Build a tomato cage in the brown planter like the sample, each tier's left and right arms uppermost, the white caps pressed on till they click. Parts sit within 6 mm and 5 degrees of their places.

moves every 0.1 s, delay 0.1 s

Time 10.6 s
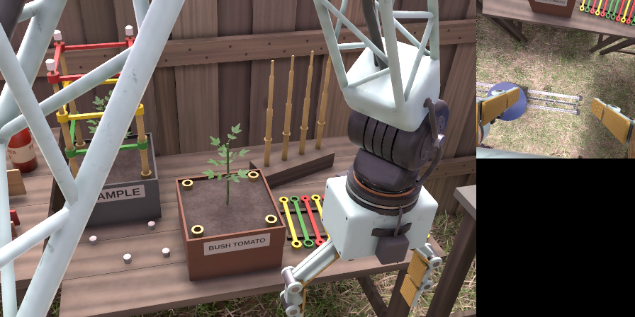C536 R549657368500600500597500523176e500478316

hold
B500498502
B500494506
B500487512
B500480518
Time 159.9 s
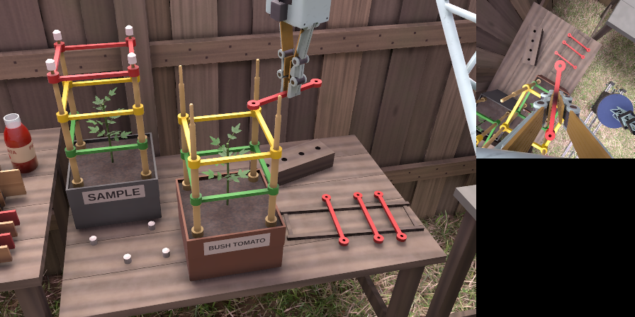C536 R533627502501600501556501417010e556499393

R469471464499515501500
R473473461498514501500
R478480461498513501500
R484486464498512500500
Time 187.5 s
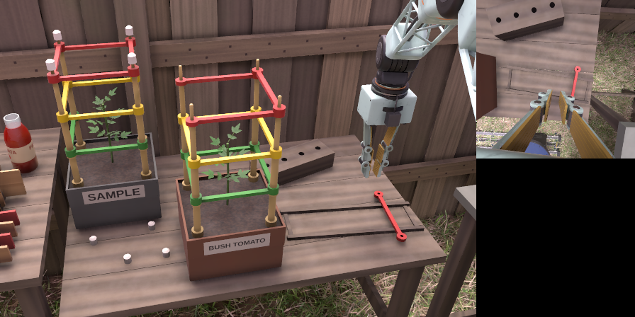C536 R600703521499600499599501514021e593548428

R533543508501501499500
R530543508502501499500
R523540506
R515536505502501499500
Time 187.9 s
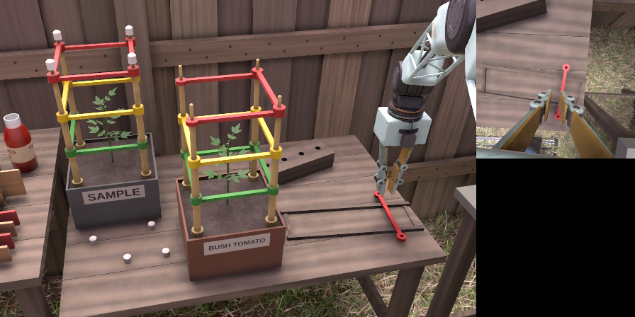C536 R614721524499600499599501512021e602565433

R507526502
R503517501
R500507500
hold
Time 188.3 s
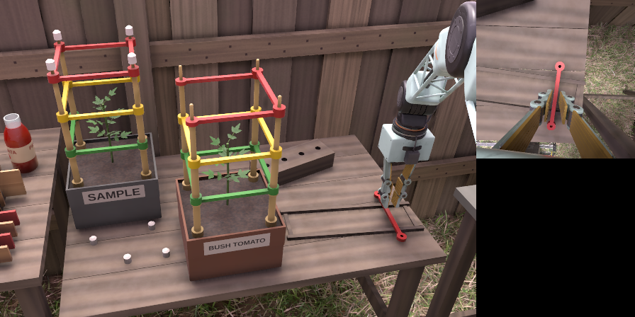C536 R619734525500600500599500512021e605574435

hold
R500499500500500500500
hold
hold
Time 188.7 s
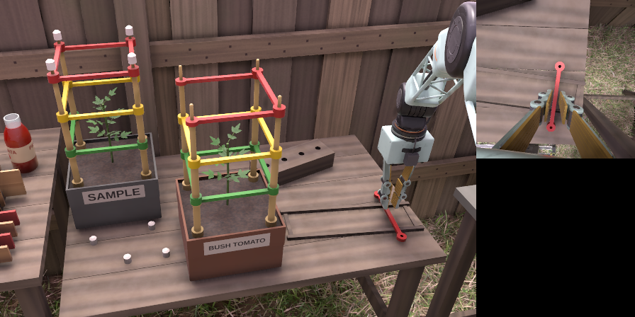C536 R619734525500600500599500512021e605574435

R500510500
R500519500
R500522500
R500514500
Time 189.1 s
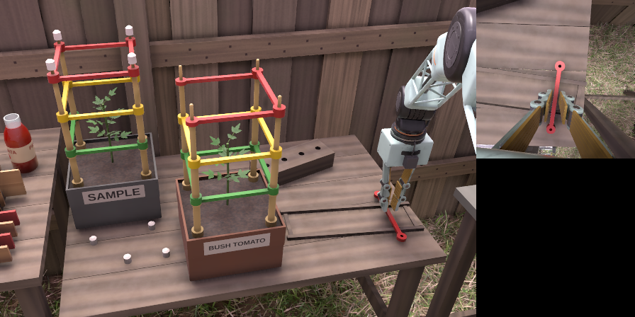C536 R619738525500600500599500512021e605578436

R500507500
hold
hold
hold
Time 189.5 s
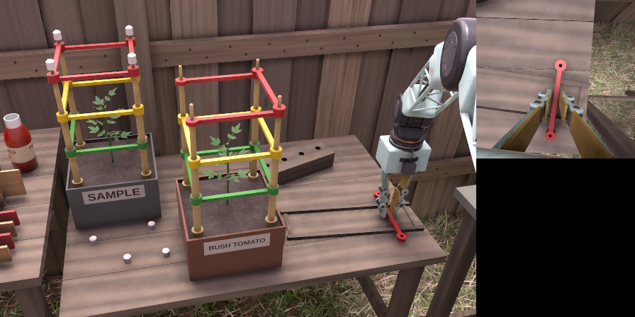C536 R619742525500600500599500512021e605581436

R500500500500500500479
hold
hold
hold
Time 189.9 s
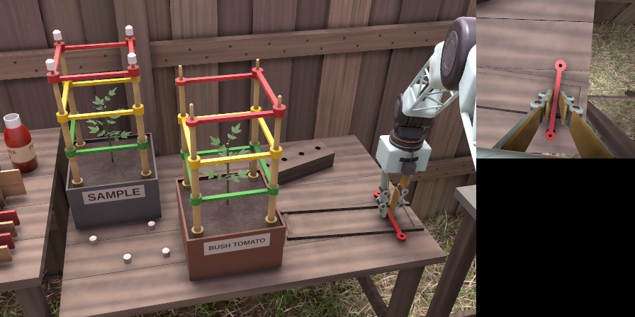C536 R619742525500600500599500512014e605581436

hold
hold
R500498500
R500487500
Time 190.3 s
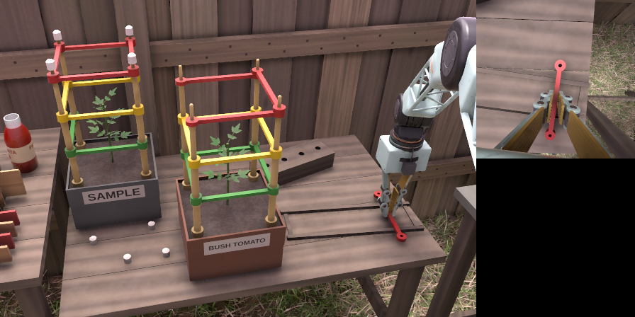C536 R619742525500600500599500512010e605581436

R499474500
R491463498
R482458497
R473456495499499500500
